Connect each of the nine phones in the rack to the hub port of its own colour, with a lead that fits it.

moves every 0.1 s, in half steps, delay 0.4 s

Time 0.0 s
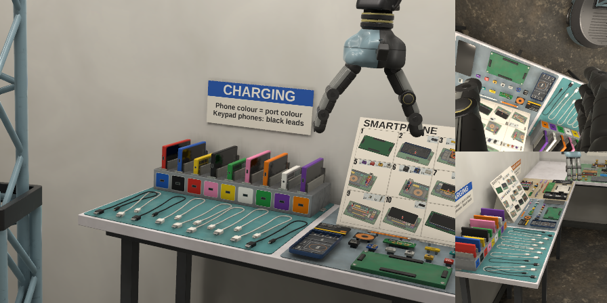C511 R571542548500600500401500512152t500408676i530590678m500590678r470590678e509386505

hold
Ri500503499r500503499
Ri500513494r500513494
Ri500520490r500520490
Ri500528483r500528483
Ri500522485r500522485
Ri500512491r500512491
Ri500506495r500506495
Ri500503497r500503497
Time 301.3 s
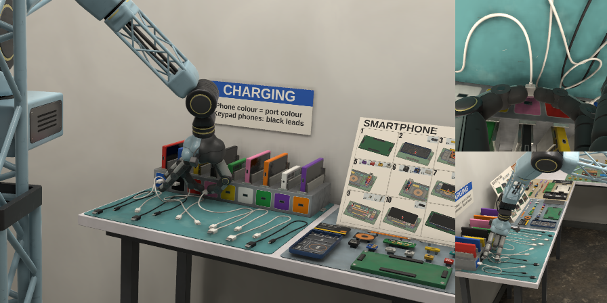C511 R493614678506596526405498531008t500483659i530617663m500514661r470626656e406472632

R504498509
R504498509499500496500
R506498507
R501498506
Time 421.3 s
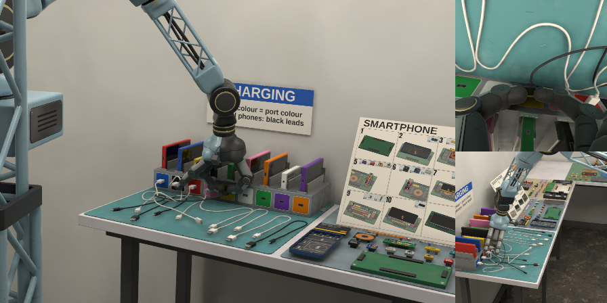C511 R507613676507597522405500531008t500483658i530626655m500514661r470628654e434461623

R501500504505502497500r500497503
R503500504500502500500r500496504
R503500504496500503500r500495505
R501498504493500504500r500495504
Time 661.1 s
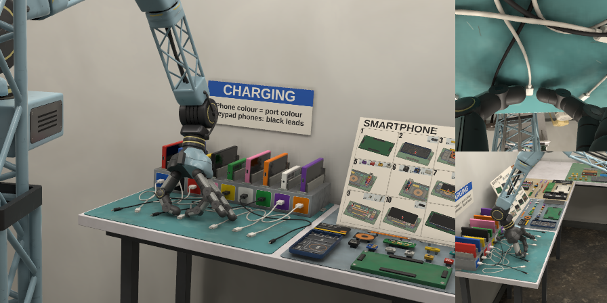C511 R480621639491590456592491462014t500480658i530625657m500518660r470622659e447463618

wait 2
Rt500502501m500497500r500502498
Rt500504501m500495500
hold
Rt500504501m500495500
Rt500503501m500495500
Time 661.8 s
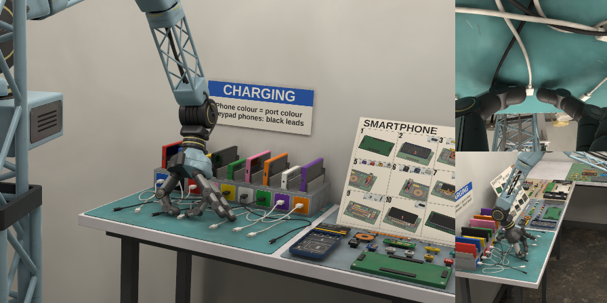C511 R480621639491590457592491462013t500481657i530625657m500517660r470622659e447463618

Rt500499500m500499499
Rt500501498i500496503m500495496r500501499
Rt500504497i500493506m500491494r500497502
Ri500493506m500490494r500493505
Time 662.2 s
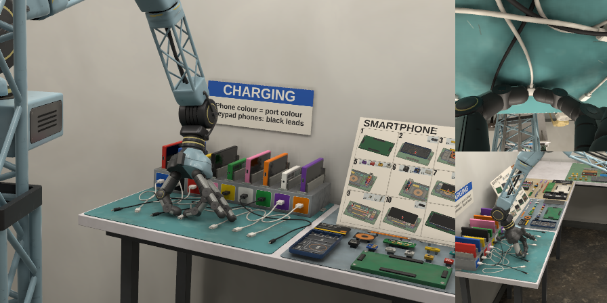C511 R479621639491590457592491462005t500484658i530625657m500513661r470621660e447463618

R500504500t500506498i500492506m500490495r500493506
Ri500492506r500495503
Ri500492506r500498501
Ri500492506r500497502
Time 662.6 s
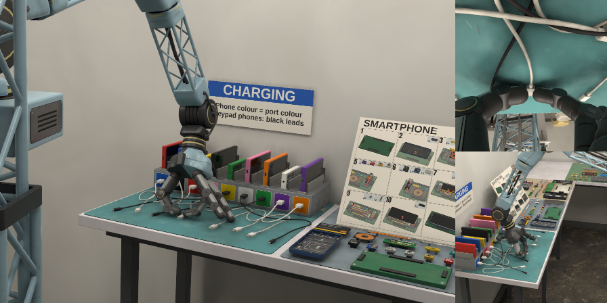C511 R480621639491590456592491462006t500484657i530621660m500512660r470615665e447463618

Rr500493504
hold
hold
Ri500492506r500496502
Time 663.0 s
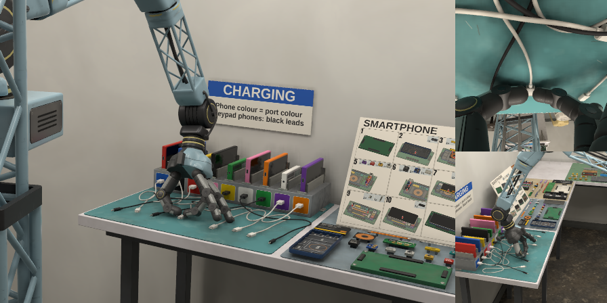C511 R480621639491590456592490462005t500484657i530619662m500512660r470609669e447463619

Rt500506497r500496502
R498502498
R498500498498500502500r500496502
R498494500496502503500
R500486500495502505500i500492506m500489495r500497501e511502496
R500480500493500506500i500492505e513500495
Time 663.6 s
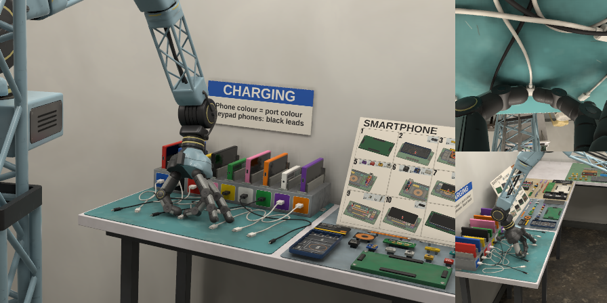C511 R480621639492590456592490462005t500484657i530618663m500512660r470601674e447463619

R502478500493500504500t500506497i500492505m500491495r500498501
R500480500493500504500t500504498i500492505m500494497r500498501
R500484500495500503500i500492504m500495497r500500499
R500488500496500503500i500495503r500503499
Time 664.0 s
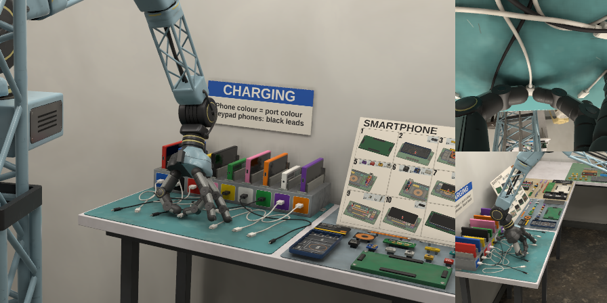C511 R480619639490588454592490462005t500484658i530611668m500512660r470596676e447463618

R500492500i500498501r500504498
R500496500498500500500i500499500r500504498
hold
hold
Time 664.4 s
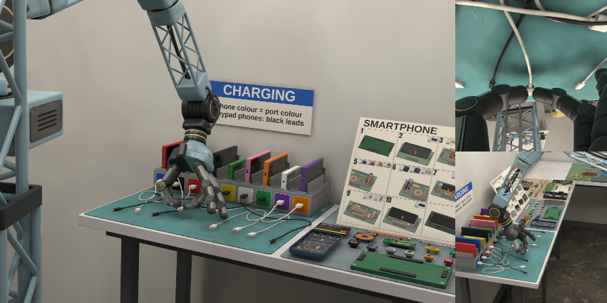C511 R480615639488586450592491462005t500483658i530601673m500512660r470595676e448463618

hold
R498486502t500505498m500492496r500501500
R495472507502498500500t500506497i500499501m500490495r500499501
R491464514512490498500i500497502r500497502
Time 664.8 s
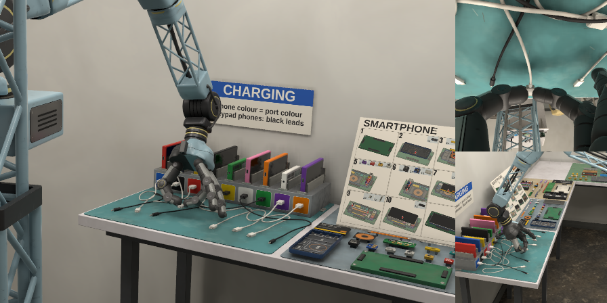C511 R480614639488585449592491462005t500484658i530599674m500512660r470599674e448463618

R486464521522480495500t500507496i500496502r500496502
R481464525534466495500m500489494r500497501
R479468525543456491500t500509495m500487492r500498501
R481470525547450488500t500510495m500485491
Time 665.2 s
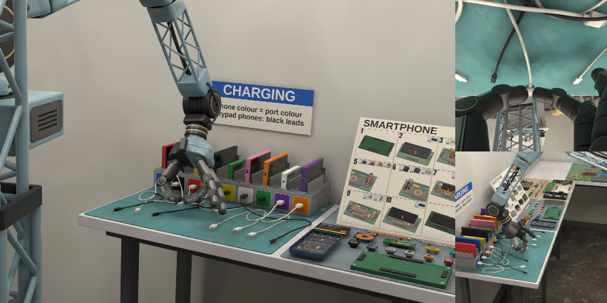C511 R479610640489586450593491463005t500484658i530599674m500512660r470599674e446457617

R479474527547446488500t500511494i500499500m500483490r500499500
R479478527545444489500t500512493m500481488
R479480527542442487500t500513491m500479486
R480482529540442485500
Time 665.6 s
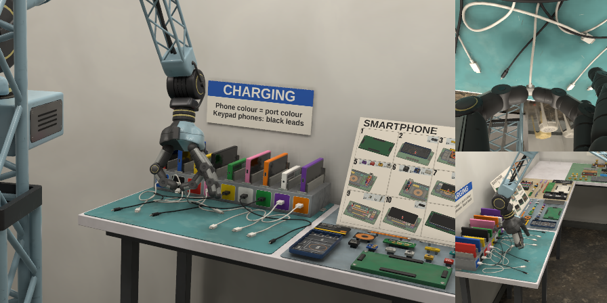C511 R476604646504596474599492488005t500484658i530596676m500512660r470596676e438439609

R480486531537442484500
R480488533536440484500
R480488533536440484500e479502508
R482492532536440486500e491514514
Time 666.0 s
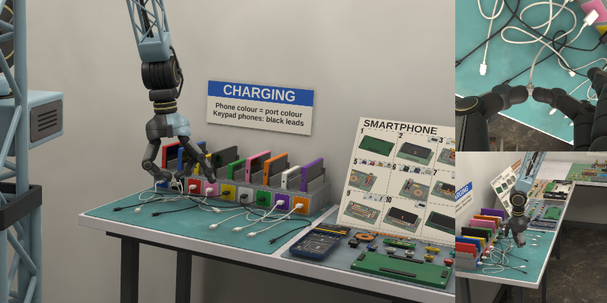C511 R471599653517598510595481526005t500484658i530594676m500512660r470595676e433427602

R483494534536438486500e510524516
R485496536536440488500
R487498535538440488500
R489500537539440490500
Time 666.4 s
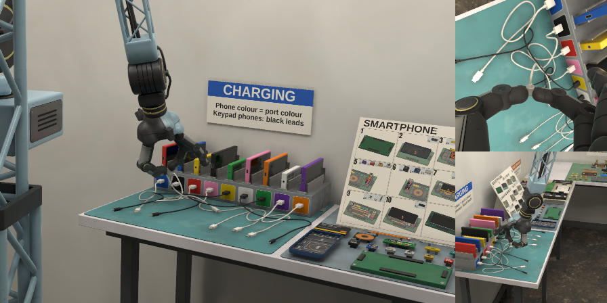C511 R467596661516589543572459556005t500484658i530595676m500512660r470595676e428427603

R488502541542442493500
R490504541544444497500
R492508540547444500500
R493510542550448504500
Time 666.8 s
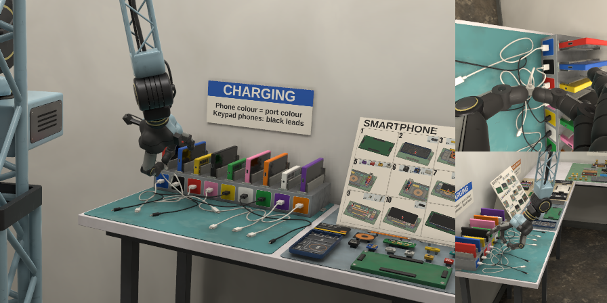C511 R463594669499573568537437568005t500484658i530595676m500512660r470595676e436434606

R493512542552452505500
R495512542553456509500
R497514542552462512500
R501518545548470512500e582634491
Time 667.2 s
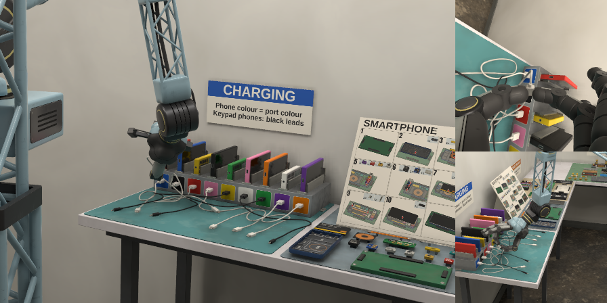C511 R459594679469549582509416553005t500484658i530595676m500512660r470595676e453452610

R504518548542478514500e571632487
R509516543529486510500
R508514539
R506508527t500514492m500479487
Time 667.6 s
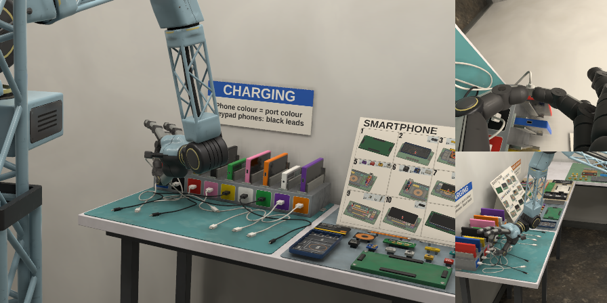C511 R457595688442516580502402521005t500484658i530595676m500512660r470595676e469478611

Rt500513492m500480487r500499501
Rt500514491m500479486
R503502504m500478486
R503502504502500500500
